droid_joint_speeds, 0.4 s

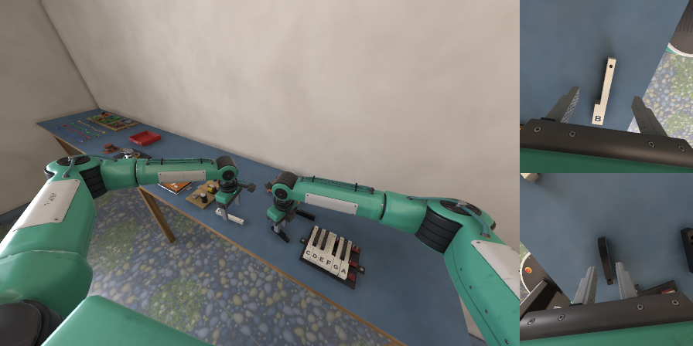R joints 81 9 -95 89 81 -83 22, 547 64 55, 0 0 -100, 85 -52 0, 29. L joints 84 52 -97 105 83 -79 -45, 564 272 66, -1 0 -100, -99 16 1, 80. Torso joints 599. Base. Camera 140 26 624, 76 22 -61, 28 -96 0

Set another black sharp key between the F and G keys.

[-0.06, -0.01, -0.04, -0.03, -0.07, 0.06, 0.00, 0.79, -0.02, 0.00, -0.01, -0.01, -0.01, 0.02, 0.00, 0.27, 0.000, 0.000, 0.000, 0.000]
